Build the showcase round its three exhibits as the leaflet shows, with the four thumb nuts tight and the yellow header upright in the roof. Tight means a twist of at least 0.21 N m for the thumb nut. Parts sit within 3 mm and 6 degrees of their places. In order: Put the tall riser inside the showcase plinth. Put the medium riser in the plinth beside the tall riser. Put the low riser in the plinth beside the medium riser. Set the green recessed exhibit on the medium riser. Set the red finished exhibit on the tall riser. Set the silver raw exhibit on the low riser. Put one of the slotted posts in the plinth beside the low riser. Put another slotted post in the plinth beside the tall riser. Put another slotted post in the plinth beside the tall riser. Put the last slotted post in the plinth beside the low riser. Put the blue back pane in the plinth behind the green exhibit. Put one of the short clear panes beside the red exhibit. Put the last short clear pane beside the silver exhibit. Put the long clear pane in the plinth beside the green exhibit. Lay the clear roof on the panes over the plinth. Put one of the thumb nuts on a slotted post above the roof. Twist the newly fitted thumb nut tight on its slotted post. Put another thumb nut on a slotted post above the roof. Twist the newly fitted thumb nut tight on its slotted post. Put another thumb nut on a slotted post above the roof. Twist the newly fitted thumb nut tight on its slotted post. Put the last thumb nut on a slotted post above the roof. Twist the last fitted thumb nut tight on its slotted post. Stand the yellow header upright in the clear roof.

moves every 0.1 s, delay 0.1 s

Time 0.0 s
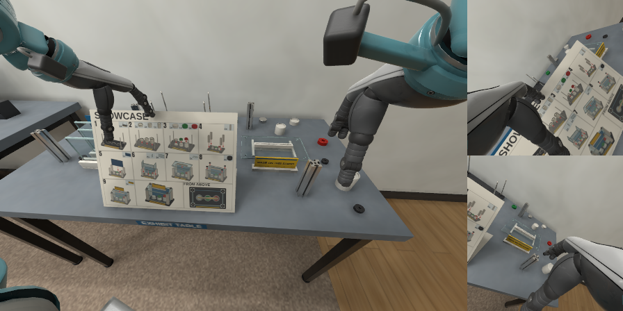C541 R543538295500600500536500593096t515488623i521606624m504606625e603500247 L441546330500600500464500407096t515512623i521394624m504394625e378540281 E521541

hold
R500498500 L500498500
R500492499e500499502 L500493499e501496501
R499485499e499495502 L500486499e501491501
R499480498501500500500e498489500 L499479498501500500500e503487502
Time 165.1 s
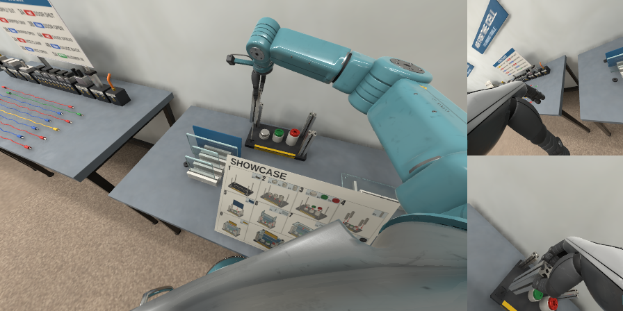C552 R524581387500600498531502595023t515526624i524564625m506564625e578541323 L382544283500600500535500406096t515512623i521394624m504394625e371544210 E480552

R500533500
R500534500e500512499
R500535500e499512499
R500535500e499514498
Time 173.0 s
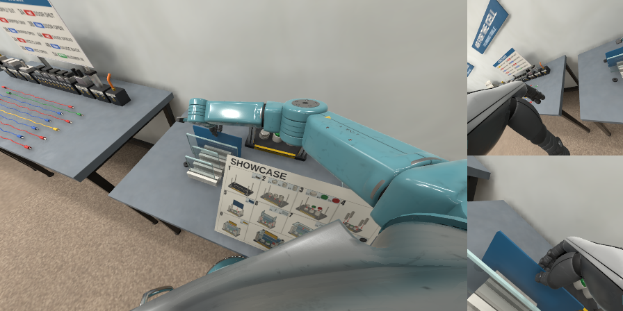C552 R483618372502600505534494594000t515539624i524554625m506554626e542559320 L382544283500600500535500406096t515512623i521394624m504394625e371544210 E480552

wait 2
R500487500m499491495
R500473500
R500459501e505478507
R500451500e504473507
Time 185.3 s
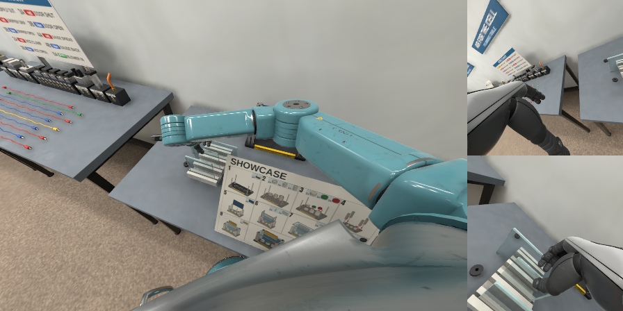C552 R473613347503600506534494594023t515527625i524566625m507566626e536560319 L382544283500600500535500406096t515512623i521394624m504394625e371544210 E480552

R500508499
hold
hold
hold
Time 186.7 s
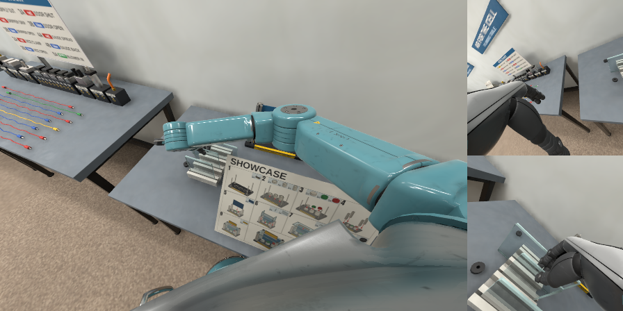C552 R473617346502600506534494594002t515538626i524555626m507555627e536561318 L382544283500600500535500406096t515512623i521394624m504394625e371544210 E480552

Rt502517494i498495497m499493496
Rt502521492i498493496m499491495
hold
Ri498492497m499490495
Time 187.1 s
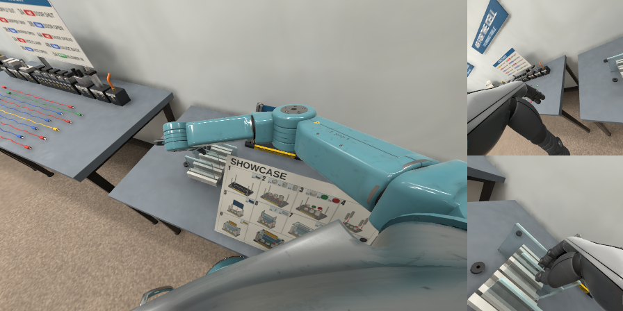C552 R474617346502600506534494594000t515540625i524555625m507554626e536562318 L382544283500600500535500406096t515512623i521394624m504394625e371544210 E480552

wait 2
R499487500
R499473500
R500459501e502478507
R501451501e502468509
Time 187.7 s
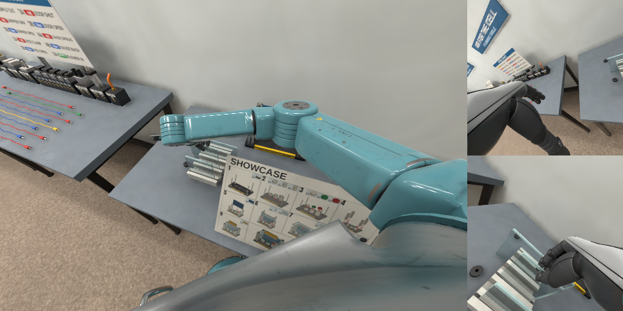C552 R473610346502600506534494594000t515540625i524555625m507554626e536559319 L382544283500600500535500406096t515512623i521394624m504394625e371544210 E480552

R504446503e505456510
R509446505e511449510
R518451510500498500500e520456509
R525459515499495500500
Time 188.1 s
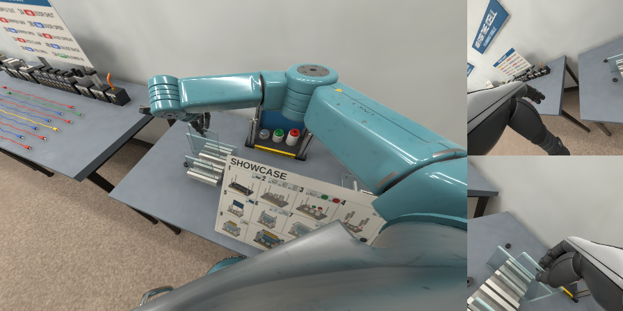C552 R476588348502600506534493594000t515540625i524555625m507554626e539542323 L382544283500600500535500406096t515512623i521394624m504394625e371544210 E480552

R528470517499490500500
R528481517500484500500
R530489518500481500500
R534492520499480500500
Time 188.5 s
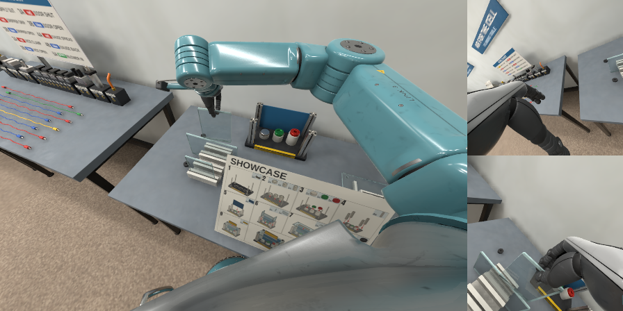C552 R487577355501600506517494598000t515540625i524555625m507554626e554534325 L382543283500600500534500406096t515512623i521394624m504394625e371544210 E480552

R539493523499480500500e557497494
R544494526499480500500e559497489
R546494526500480501500
R547494524500480501500
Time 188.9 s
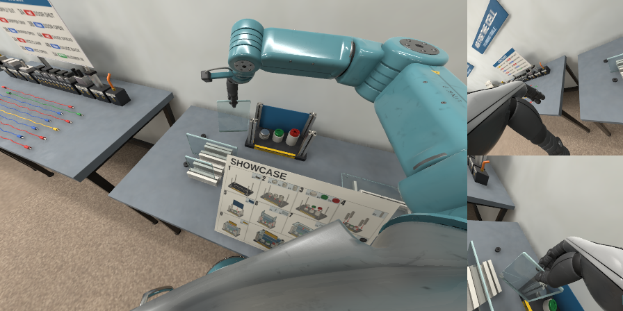C552 R504574365499600505488495599000t515540625i524555625m507554626e576533324 L382544283500600500534500406096t515512623i521394624m504394625e371544210 E480552

R548494521499480500500
R548494519499480500500
R548494517500480500500
R549494516500480500500
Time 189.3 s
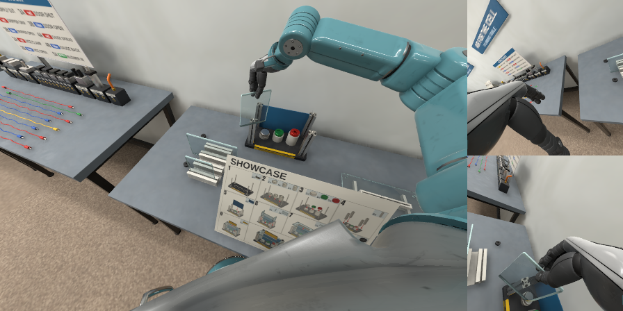C552 R524572374497600503460496591000t515540625i524555625m507554626e597534316 L382544283500600500534500406096t515512623i521394624m504394625e371544210 E480552

R550494513500480500500
R551494511500480500500
R551494509499480500500e516499486
R552494507499480499500e511498490
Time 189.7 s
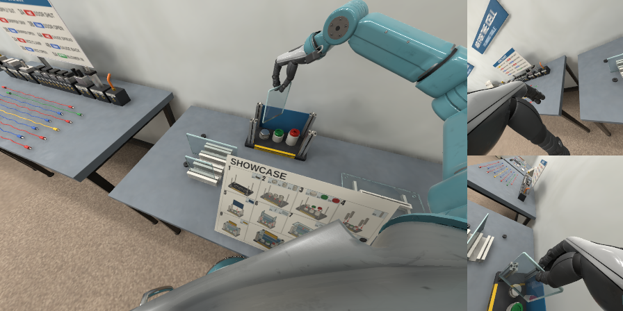C552 R545569379496600502436496576000t515540625i524555625m507554626e608536308 L382544283500600500534500406096t515512623i521394624m504394625e371544210 E480552

R552494505500480499500e507498494
R552494503500480500500
R551494503499480500500
R547495503499479499500
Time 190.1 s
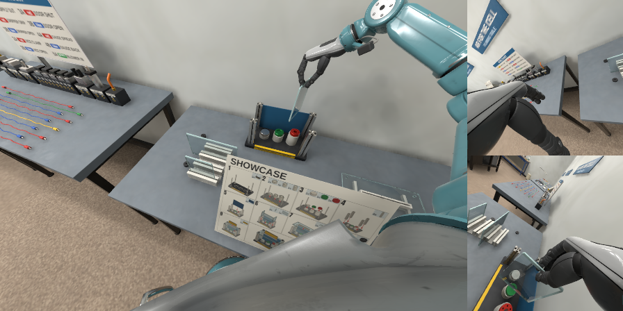C552 R567567381495600500417496555000t515540625i524555625m507554626e612535304 L382544283500600500534500406096t515512623i521394624m504394625e371544210 E480552

R534498502500479499500
R523501501500481499500
R524511501500488499500
R529521502
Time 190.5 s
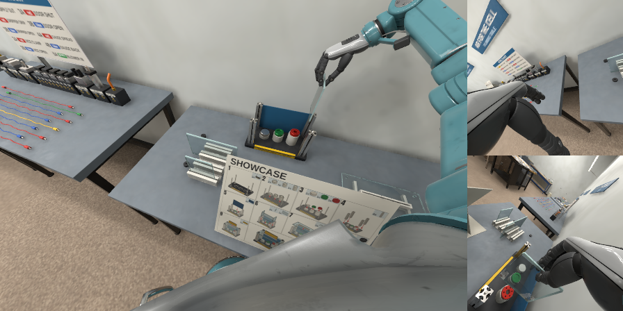C552 R581566382495600499405496530000t515540625i524555625m507554626e606534309 L382544283500600500535500406096t515512623i521394624m504394625e371544210 E480552

R523527501
R511525500
R503515500
hold
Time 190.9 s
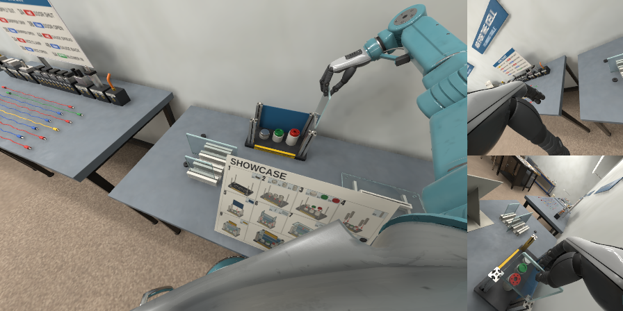C552 R589577382496600499404497529000t515540625i524555625m507554626e604537311 L382544283500600500535500406096t515512623i521394624m504394625e371544210 E480552

hold
hold
hold
R499502499502500500500
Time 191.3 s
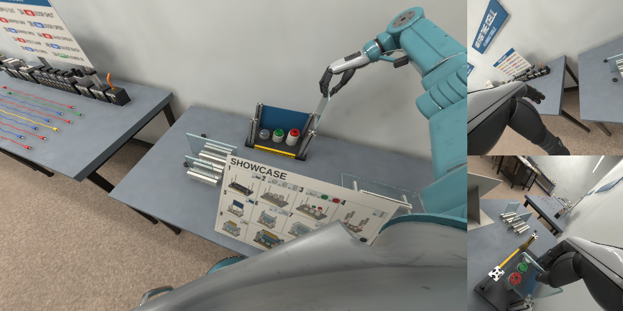C552 R589577383496600499404497529000t515540625i524555625m507554626e604537311 L382544283500600500535500406096t515512623i521394624m504394625e371544210 E480552

R498504497504501501500
hold
hold
hold
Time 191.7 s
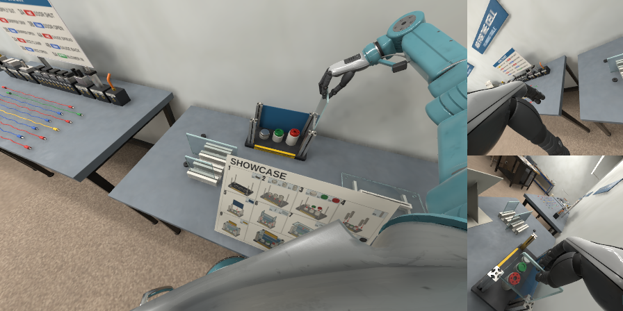C552 R588578382495600502405495530000t515540625i524555625m507554626e608539308 L382544283500600500534500406096t515512623i521394624m504394625e370544210 E480552

hold
hold
R500500499
hold
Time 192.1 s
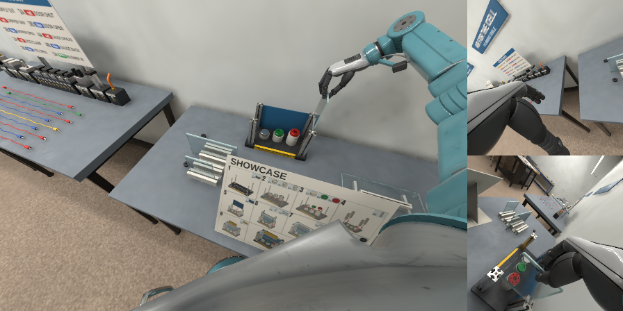C552 R588578382495600502405495530000t515540625i524555625m507554626e608539308 L382544283500600500535500406096t515512623i521394624m504394625e371544210 E480552

hold
hold
R501500500500500501500
R501500501499499501500
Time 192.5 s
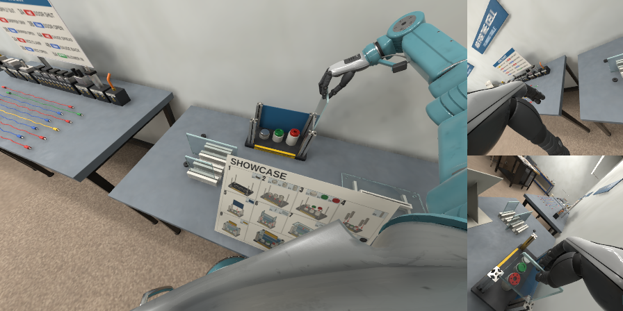C552 R588578382495600502405495530000t515540625i524555625m507554626e608539307 L382544283500600500535500406096t515512623i521394624m504394625e371544210 E480552

R500502501
R500503500
R500504500
R500503500
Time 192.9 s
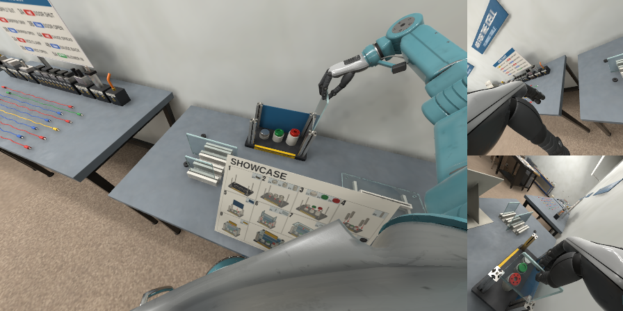C552 R588579382494600501404494529000t515540625i524555625m507554626e607539308 L382544283500600500535500406096t515512623i521394624m504394625e371544210 E480552

hold
hold
hold
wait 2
R500508500
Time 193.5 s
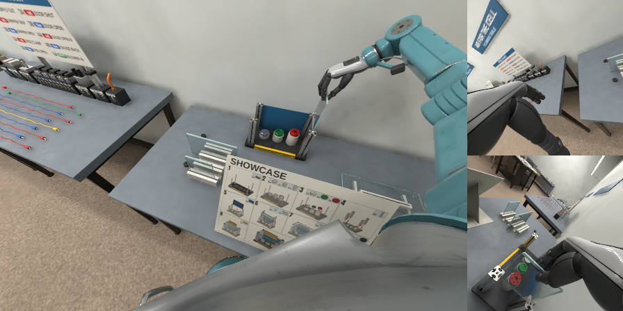C552 R588580382494600502404494529000t515540625i524555625m507554626e607539308 L382544283500600500535500406096t515512623i521394624m504394625e371544210 E480552

R500517500
R500527500
R500532500e500509500
R500536500
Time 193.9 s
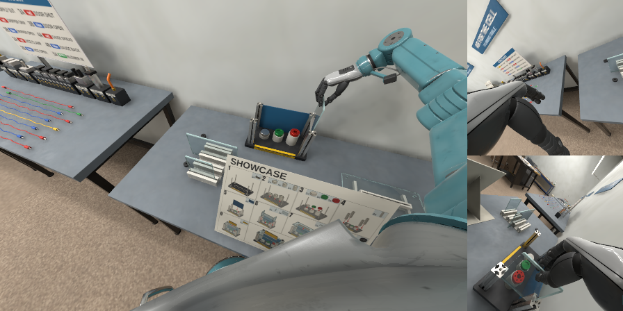C552 R588588382494600501404494529000t515540625i524555625m507554626e607542308 L382544283500600500535500406096t515512623i521394624m504394625e371544210 E480552

R501537500
R500537500
R500534500
R500528500
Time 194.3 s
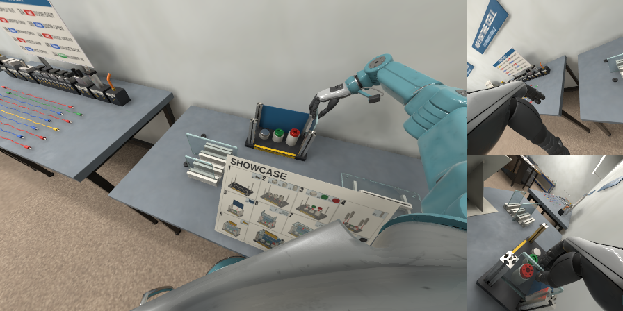C552 R588604382494600501404494529000t515540625i524555625m507554626e605547309 L382544283500600500534500406096t515512623i521394624m504394625e371544210 E480552

R500522500
R500515500
R500509500
R500506500
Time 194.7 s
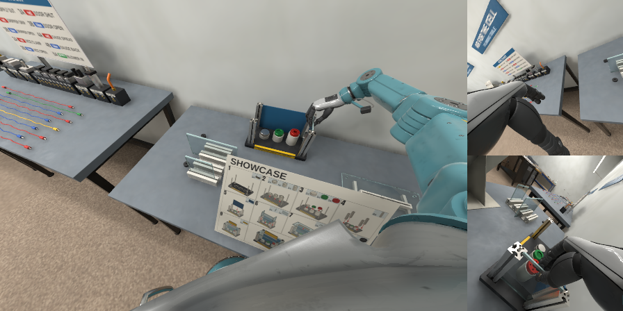C552 R588612382494600501404494529000t515540625i524555625m507554626e602552310 L382544283500600500535500406096t515512623i521394624m504394625e371544210 E480552

R500506500
R500504500
hold
hold
R501501500500500500500
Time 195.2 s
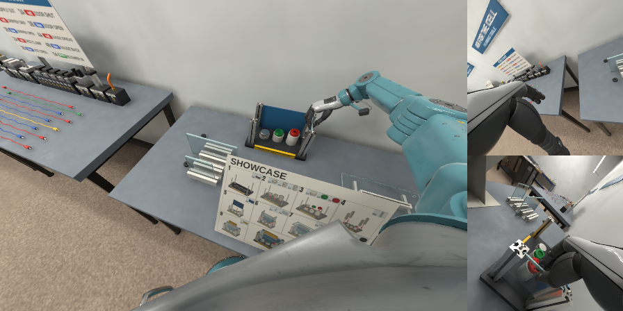C552 R588614382494600502404494529000t515540625i524555625m507554626e601553311 L382544283500600500535500406096t515512623i521394624m504394625e371544210 E480552

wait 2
R500502500t500514495i498494497m499493496
Rt500505499i499498499m500497499
Rt500499500i500501500m500501500
Rt500499500i500501500m500501500
Rt500498500i500502500m500502500
Rt500498500i500503500m500502500
Rt500495499i500506500m500506499
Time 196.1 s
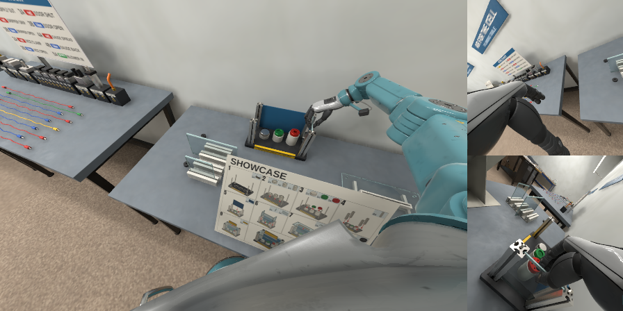C552 R588614382494600502404494529004t515537625i524556625m507556626e601553311 L382544283500600500535500406096t515512623i521394624m504394625e371544210 E480552

Rt500490499i500510500m500510499
Rt500492499i500507500
Rm500505500
hold
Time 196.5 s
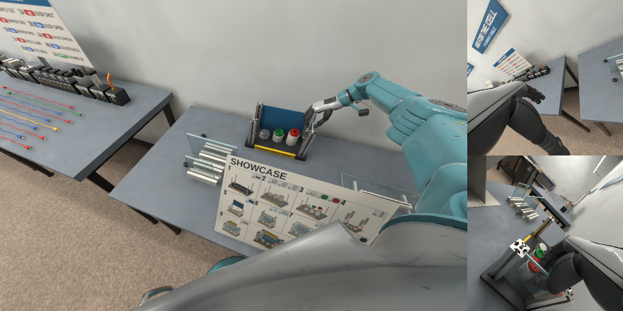C552 R588614382494600502404494529020t515530624i524565625m507565625e601553311 L382544283500600500535500406096t515512623i521394624m504394625e371544210 E480552

hold
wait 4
R500498500
R500488500
R500476500
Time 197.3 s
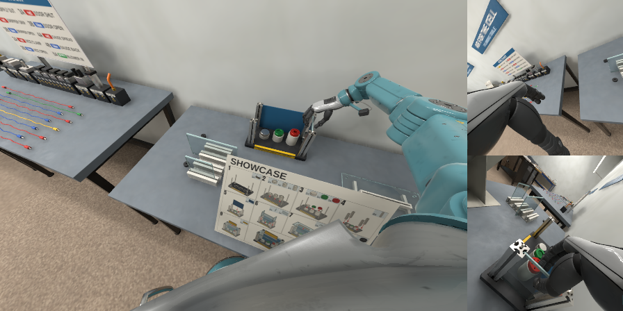C552 R588614382494600502404494529023t515528624i524566625m507566625e601553311 L382544283500600500535500406096t515512623i521394624m504394625e371544210 E480552

R498464499
R493457499
R482456497e514480491
R472461495500501500500e514482491
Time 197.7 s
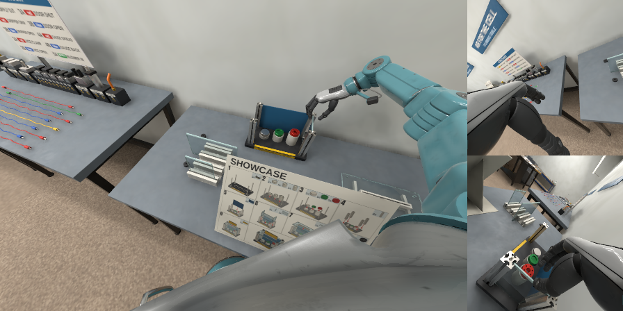C552 R587600382494600502404494529023t515528624i524566625m507566625e606547308 L382544283500600500534500406096t515512623i521394624m504394625e371544210 E480552

R468474494500506500500
R469487495500512501500
R471496496500516501500
R470500495500518501500
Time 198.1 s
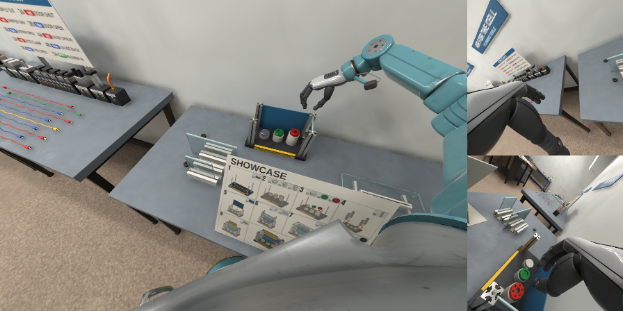C552 R575589380495600503407495537023t515528624i524566625m507566625e613542303 L382544283500600500535500406096t515512623i521394624m504394625e371544210 E480552

R463503494500519501500
R456506492500519501500
R453508492500519501500
R454507491500519501500
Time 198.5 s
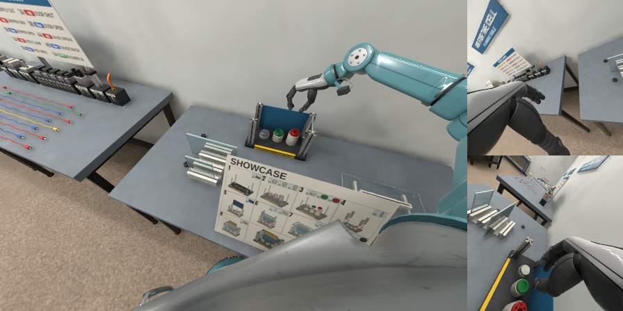C552 R560590377496600504420494560023t515528624i524566625m507566625e616542300 L382544283500600500535500406096t515512623i521394624m504394625e371544210 E480552

R455507490500519501500
R456507488500519500500e486501514
R455508486500519500500e481502518
R454507485500519500500
